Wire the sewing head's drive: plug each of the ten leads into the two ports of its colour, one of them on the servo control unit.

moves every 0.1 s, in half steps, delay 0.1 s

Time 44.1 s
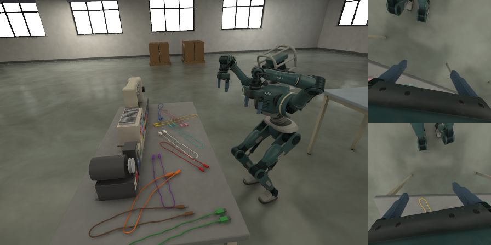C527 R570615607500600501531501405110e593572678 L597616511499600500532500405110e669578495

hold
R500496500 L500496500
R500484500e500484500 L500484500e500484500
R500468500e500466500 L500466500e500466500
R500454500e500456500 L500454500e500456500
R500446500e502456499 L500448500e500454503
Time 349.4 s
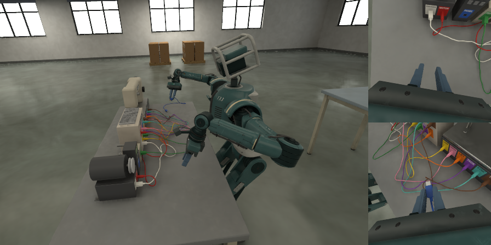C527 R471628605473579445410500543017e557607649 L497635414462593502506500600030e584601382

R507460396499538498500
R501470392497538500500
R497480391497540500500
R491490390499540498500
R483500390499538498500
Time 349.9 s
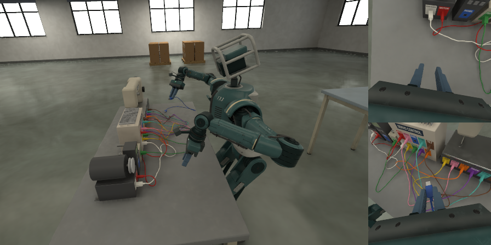C527 R472620579457579457429500570017e549604649 L497635414462593502506500600030e584601382

R477510389499538498500e369464461
R470520393499538498500e362458440
R461528398498538501500e363462420
R452538403498536501500
R445546407500534500500
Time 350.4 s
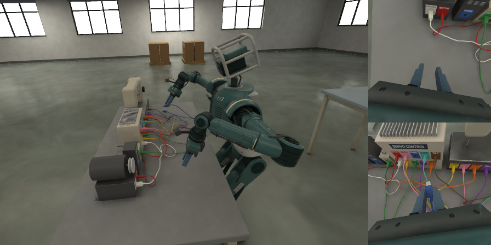C527 R464625547444579476461500592017e506594630 L497635414462593502506500600030e584601382

R439552413499530498500
R434556422497526500500
R435554438498522501500
R436550452500516500500
R445538468500510500500e476512452
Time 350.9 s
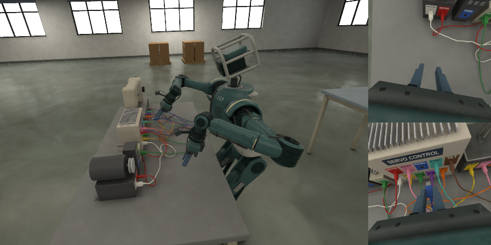C527 R447639526439579491484500599017e487598604 L497635414462593502506500600030e584601382

R459526483
R475512496
R487506501
hold
R500502500
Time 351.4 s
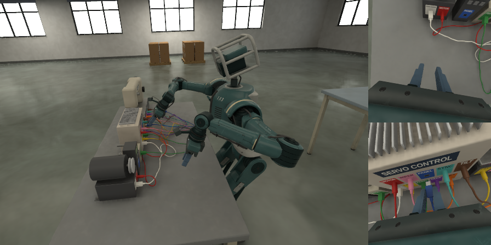C527 R439643522439579492487500599017e485599601 L497635414462593502506500600030e584601382

hold
hold
R489500499502500493500
R479498497502500487500
R482496497502500490500
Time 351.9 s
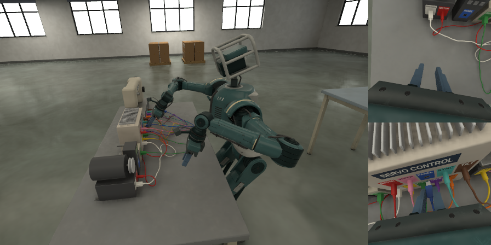C527 R438644522442581493487500599017e485599600 L497635414462593502506500600030e584601382

R487498498
R490500498
R489500499
R486500499
R479500497
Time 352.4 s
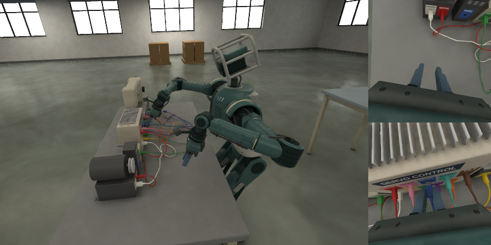C527 R435643521445583494487499599017e484599598 L497635414462593502506500600030e584601382

R473502497
R473504497
R468504497
R462504496
hold
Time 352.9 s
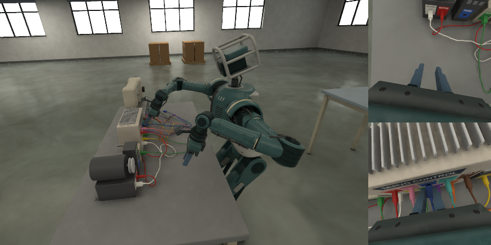C527 R433643521447584494487499599017e483599596 L498635415462592502506500600030e584601382

R466504498
R480504499
R493504501
R494504500
R496502498
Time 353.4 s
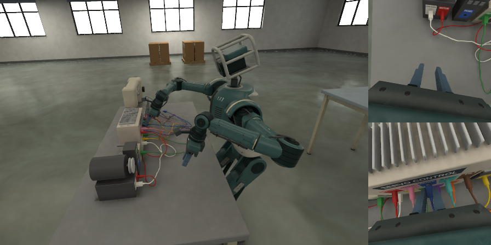C527 R433643521445583494487499599017e483599597 L497635414462593502506500600030e584601382

hold
hold
R490502498
R485502498
R479504497
R475504498
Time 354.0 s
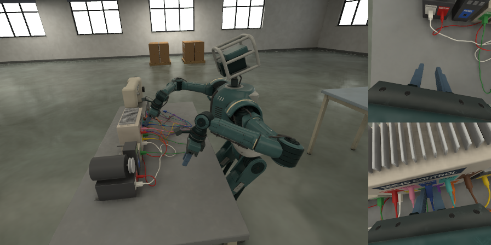C527 R433643521445584494487499599017e483599597 L498635415462593502506500600030e584601382

R470504497
R465504496
R459504496
R456504496
R454504496
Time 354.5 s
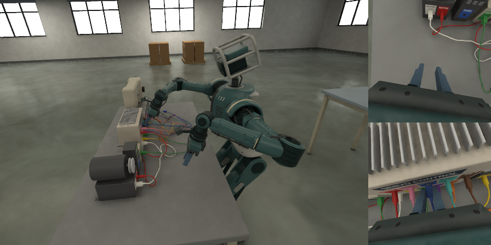C527 R433643521448585494487499599017e483599596 L498635415462592502506500600030e584601382

R458504494
R475504498
R492504499
R494504500
R496502498
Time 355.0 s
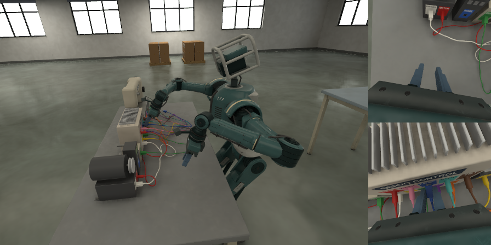C527 R433643521445583494487499599017e483599597 L497635414462593502506500600030e584601382

hold
hold
R489502499
R485502498
R479502497e499494496
R473502497
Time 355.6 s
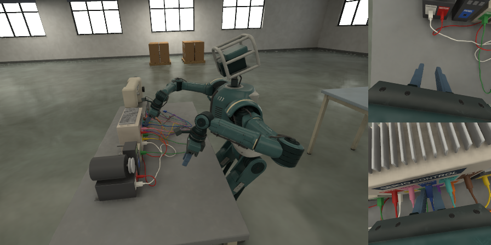C527 R433643521445584494487499599017e483599597 L498635415462593502506500600030e584601382

R468502497
R462504496
R462502496
R458504494
hold
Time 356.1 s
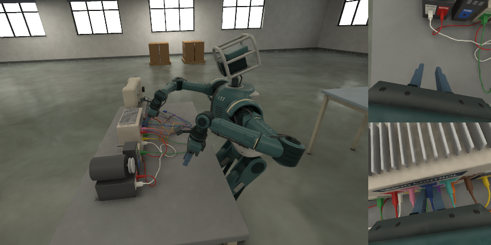C527 R432643521448585495487498599017e483598596 L498635415462592502506500600030e584601382

R462502496
R480502499
R498502501
R503502500
hold
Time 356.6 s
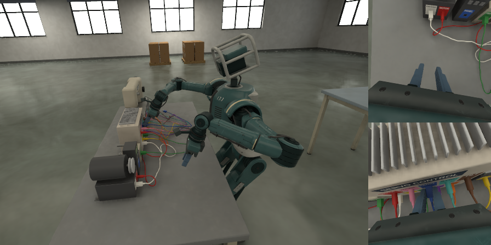C527 R432643521445583494487499599017e483598597 L497635414462593502506500600030e584601382

hold
hold
R502500499499500498516
hold
hold
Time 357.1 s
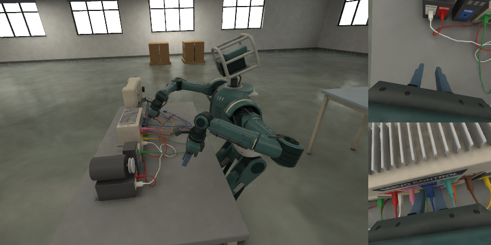C527 R432643521444583493487500599026e483599597 L497635414462593502506500600030e584601382

hold
R501500502
R505494503
R514486507
R535476528501504502500
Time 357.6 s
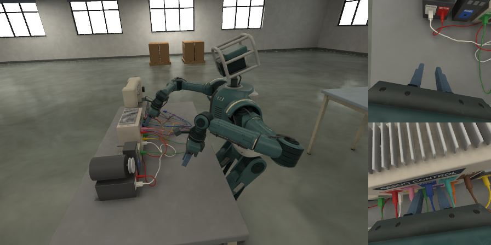C527 R433642521445583493487500599033e484598598 L497635414462593502506500600030e584601382

R555472553501508502500
R564482582498514501500
R563500605500518500500
R555512617501524502500e558504590
R546520619501528502500e564508585
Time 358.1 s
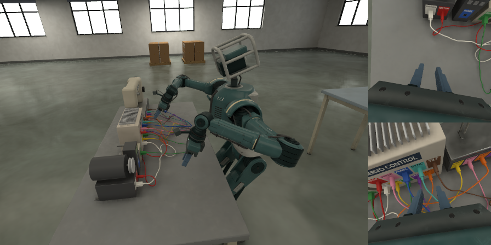C527 R448639542443582500499500600033e492597613 L497635414462593503506500600030e584601382

R540522622501530502500e571514581
R533522623501530502500e579518577
R529522624501532502500e585518572
R525522625501534502500
R521522623501534502500
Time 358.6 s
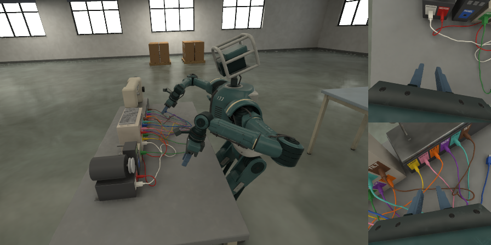C527 R458644575443581516527500596033e512601635 L497635414462593503506500600030e584601382

R518524623501532502500
R513524624501530502500
R508522627501530502500
R501524625501526502500
R497528620501522502500
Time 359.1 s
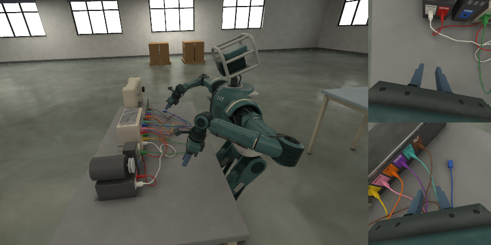C527 R461651609449580533554500584033e538605647 L497635414462593503506500600030e584600382

R493534607501518502500
R489540587501514502500
R488540556501508502500e508506501
R491536532e500506500
R493522514e497504500
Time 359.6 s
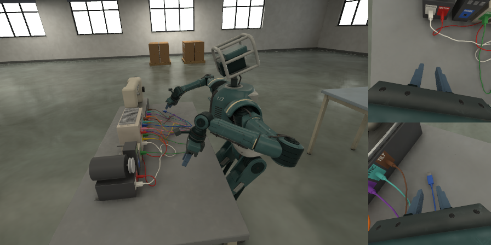C527 R459662633453579539564500576033e549606649 L497635414462593502506500600030e584601382

R497510505e497500500
Re497500500
hold
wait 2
R494502505
R485506513
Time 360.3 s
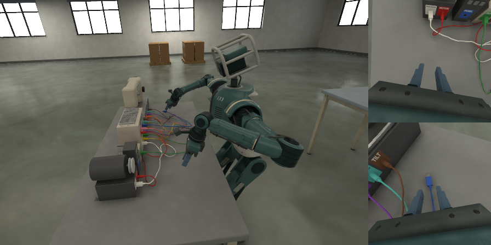C527 R458663634453579539564500577033e548606649 L497635414462593502506500600030e584601382

R474514522
R470522526
R476528521
R486532512
R494524505
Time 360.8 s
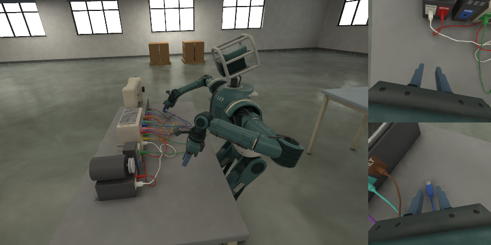C527 R452668639453579539564500576033e544607648 L497635414462593502506500600030e584601382

R498512501500500500467
hold
hold
hold
hold
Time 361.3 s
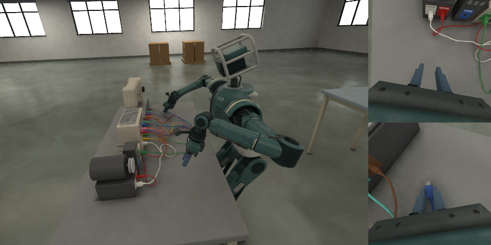C527 R451671640453579539564500577017e543607648 L497635414462593502506500600030e584601382

hold
hold
R502492499
R502478496
R505448485
R510418472500496500500
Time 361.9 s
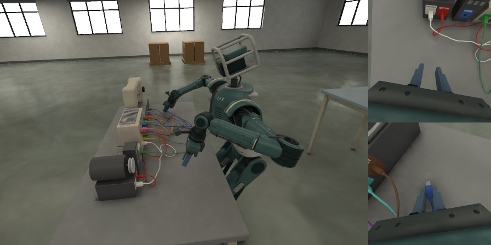C527 R452668639453579539564500577017e544607648 L497635414462593502506500600030e584601382

R515396457500492500500
R519388443500490500500
R521388433500490500500
R522392425500488500500
R521398418502484499500
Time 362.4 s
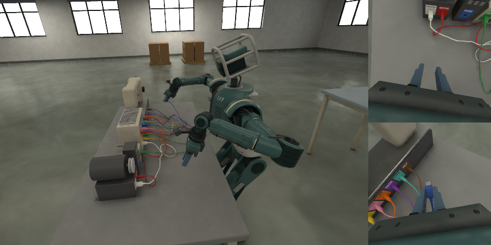C527 R457636622449579535557500582017e545605648 L497635414462593502506500600030e584601382

R521404412500484497500e450482488
R522412404499484498500e440470483
R522420395500482500500e432460477 Le500502500
R521430388500480500500
R519440382499480498500
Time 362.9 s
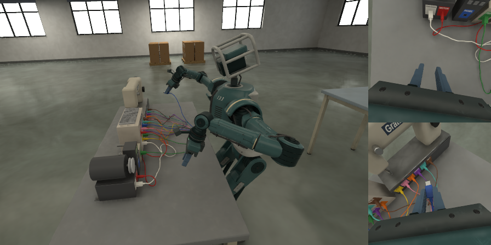C527 R463614599445579528544499590017e532599645 L497635414462593502506500600030e584601382

R518454375499480498500
R517468371500480500500e426430440
R516482366498478501500e443416433
R516492366497478500500e454414426
R513508366499480498500e447430416
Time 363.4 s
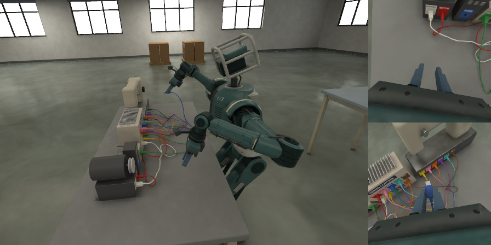C527 R469604561440579515524499597017e509577626 L497635414462593502506500600030e584601382

R508520367499480498500e441452406
R505534370497480500500e440474401
R505546373497480500500e443488399
R503560380500480500500
R500570385500482500500
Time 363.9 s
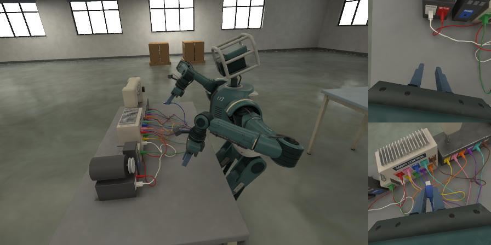C527 R471613529439579506508499600017e496569604 L497635414462593502506500600030e584601382

R497582391497484500500
R494590396497484500500
R493596405497486500500
R491598412497488500500e477548416
R491592426498490501500
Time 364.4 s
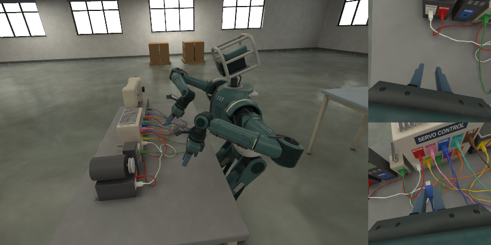C527 R470636501439579497494499600017e484577577 L497635414462593502506500600030e584601382

R491582439500492500500
R493564456499494498500
R495546470
R497526484
R498512494
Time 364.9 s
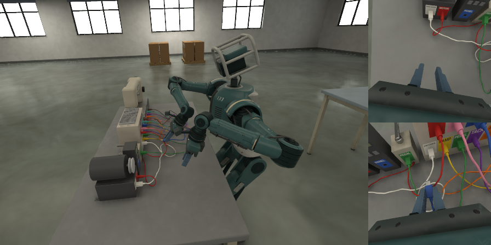C527 R468654488439579493489500599017e481589561 L497635414462593502506500600030e584602381

R499504498
hold
hold
hold
B500504500
B500510500
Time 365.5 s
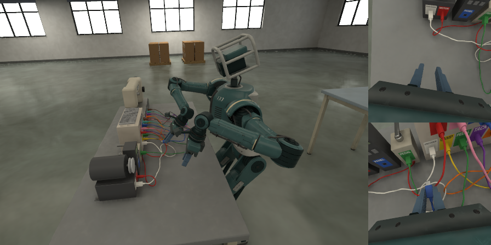C527 R468655487439579493489500599017e481589560 L497635414462593502506500600030e584602381

B499516500
B499521500
B499526500
B499531500
B498533500
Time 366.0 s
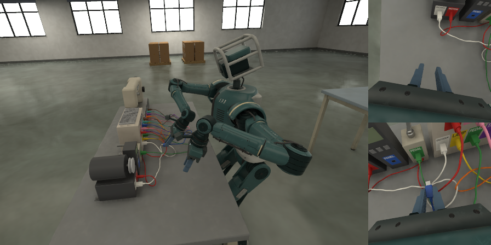C527 R470655477440579493489500599017e483589552 L499635404462593502506500600030e585601372

B498534500
B498533500
B499532500
B499529500
B499524500
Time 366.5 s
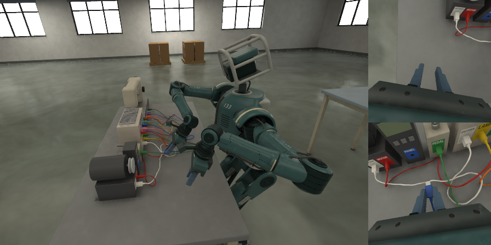C527 R473655457439579493489500599017e486589530 L502635384462593503506500600030e588601351

B499519500
B499514500
B500507500
hold
hold
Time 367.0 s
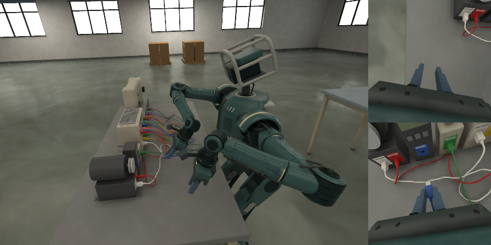C527 R474655451439579493489500599017e487589524 L503635377462593503506499600030e590601345

hold
hold
hold
hold
R486504496
R468510494
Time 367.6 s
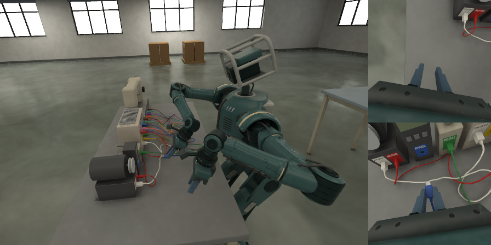C527 R474655451439579493489500599017e487589524 L503635378462593502506500600030e589601345

R434522489
R408530483500498500500
R408528483
R427522487
R457512493
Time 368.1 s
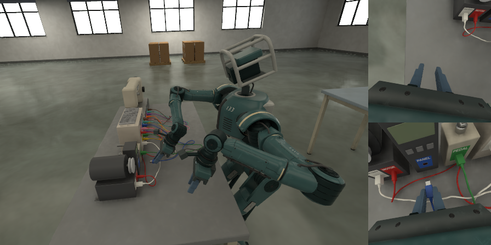C527 R456661448440580493488500599017e486595524 L503635378462593502506500600030e589602345

R480504496
R493502498
hold
hold
hold
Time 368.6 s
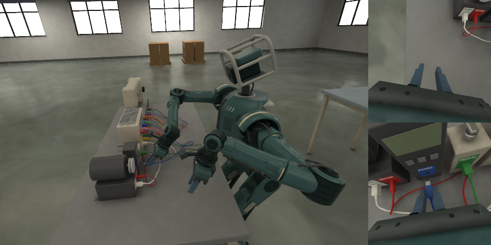C527 R450663446440579493488500599017e486597523 L503635378462593502506500600030e589601345

R483498502
R467496502500498503500
R472498501
R484498500
R489498499
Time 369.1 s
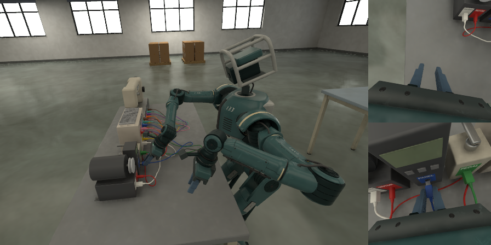C527 R445662447439579492487500599017e486598523 L503635378462593502506500600030e589601345

R487500498e502494496
R485502498
R479502497
R476502497
R473502497
